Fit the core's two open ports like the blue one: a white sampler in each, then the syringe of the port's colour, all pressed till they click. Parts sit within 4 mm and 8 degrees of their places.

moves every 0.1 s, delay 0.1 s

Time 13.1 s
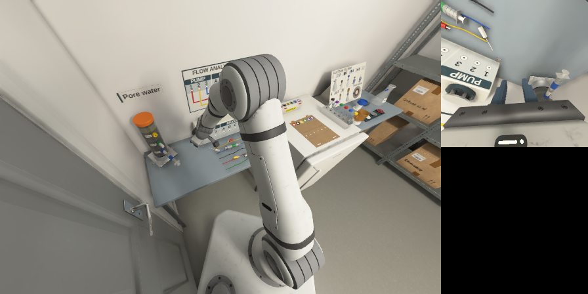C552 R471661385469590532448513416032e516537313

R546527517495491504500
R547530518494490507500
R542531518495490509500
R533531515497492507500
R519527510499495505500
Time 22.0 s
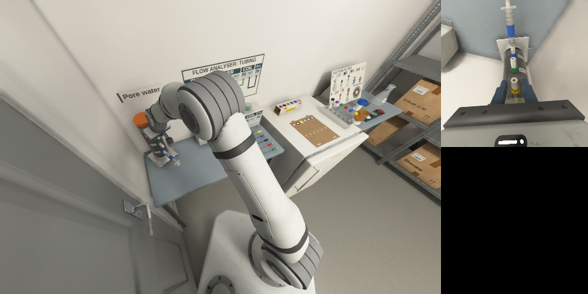C552 R419642377462587532435500424032e498541303

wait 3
R509498493500500500506
R520497487499501500500
R536499486495509500500
R547504491492518500500
R555512503490526500500
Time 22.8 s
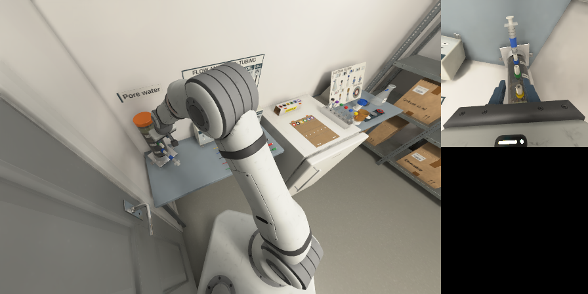C552 R429641373464588531429497429038e502536301

R558518513489530501500
R558521521491532502500
R557523525493533503500
R556523526495533505500
R555522526496533506500
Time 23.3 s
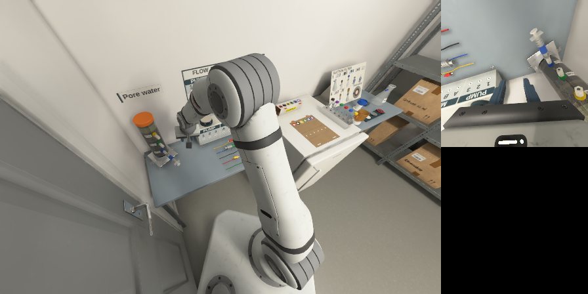C552 R459651381478592532404485477038e510535305

R556522525496533505500
R556523525496533504500
R556523525494533501500
R557523524493534499500
R558523524492535495500
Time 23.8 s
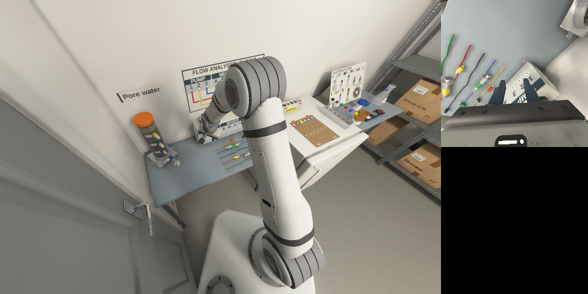C552 R487663395492594533409480536038e518539316

R558523523491536492500
R558524523492536489500
R556525521494535488500
R547525518498531489500
R536524514501525492500
